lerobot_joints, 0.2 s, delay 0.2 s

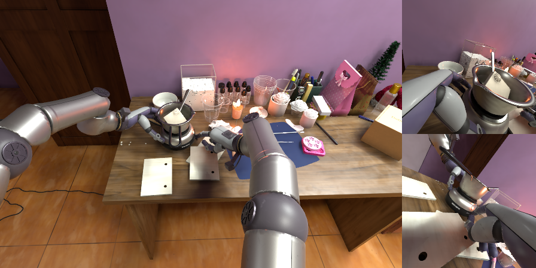R joints -3 76 36 39 40 -80, 747 -51 6, 19 27 -94, 57 75 33, 0, tips 36 86 104, 30 126 132, 6 28 84, -11 25 77. L joints 5 70 44 48 31 -22, 769 135 47, 10 -77 -64, -99 -14 0, 92, tips 17 3 137, 28 -107 138, 6 -106 138, -16 -102 134. Camera 215 -134 634, 68 16 -71, 25 -97 2
{"right_j1.pos": -2.9, "right_j2.pos": 76.2, "right_j3.pos": 35.9, "right_j4.pos": 39.3, "right_j5.pos": 40.0, "right_j6.pos": -80.1, "right_grip.pos": 0, "right_thumb_x.pos": 36.1, "right_thumb_y.pos": 85.9, "right_thumb_z.pos": 103.6, "right_index_x.pos": 29.6, "right_index_y.pos": 126.2, "right_index_z.pos": 132.1, "right_middle_x.pos": 5.5, "right_middle_y.pos": 27.6, "right_middle_z.pos": 83.7, "right_ring_x.pos": -10.6, "right_ring_y.pos": 24.6, "right_ring_z.pos": 77.0, "left_j1.pos": 5.3, "left_j2.pos": 69.6, "left_j3.pos": 43.9, "left_j4.pos": 47.9, "left_j5.pos": 31.1, "left_j6.pos": -22.1, "left_grip.pos": 88, "left_thumb_x.pos": 17.2, "left_thumb_y.pos": 2.7, "left_thumb_z.pos": 136.6, "left_index_x.pos": 27.6, "left_index_y.pos": -106.9, "left_index_z.pos": 138.0, "left_middle_x.pos": 5.5, "left_middle_y.pos": -105.6, "left_middle_z.pos": 137.6, "left_ring_x.pos": -16.4, "left_ring_y.pos": -101.8, "left_ring_z.pos": 133.6}

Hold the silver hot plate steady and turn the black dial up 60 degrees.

{"right_j1.pos": -3.5, "right_j2.pos": 76.9, "right_j3.pos": 35.3, "right_j4.pos": 36.6, "right_j5.pos": 39.6, "right_j6.pos": -77.4, "right_grip.pos": 0, "right_thumb_x.pos": 36.1, "right_thumb_y.pos": 85.8, "right_thumb_z.pos": 103.6, "right_index_x.pos": 29.6, "right_index_y.pos": 122.4, "right_index_z.pos": 133.0, "right_middle_x.pos": 5.5, "right_middle_y.pos": 28.0, "right_middle_z.pos": 83.0, "right_ring_x.pos": -10.5, "right_ring_y.pos": 24.6, "right_ring_z.pos": 76.9, "left_j1.pos": 5.2, "left_j2.pos": 70.0, "left_j3.pos": 43.6, "left_j4.pos": 47.1, "left_j5.pos": 31.2, "left_j6.pos": -21.3, "left_grip.pos": 73, "left_thumb_x.pos": 16.3, "left_thumb_y.pos": -6.5, "left_thumb_z.pos": 137.6, "left_index_x.pos": 27.7, "left_index_y.pos": -102.5, "left_index_z.pos": 138.8, "left_middle_x.pos": 5.5, "left_middle_y.pos": -103.6, "left_middle_z.pos": 137.7, "left_ring_x.pos": -16.5, "left_ring_y.pos": -100.7, "left_ring_z.pos": 133.7}
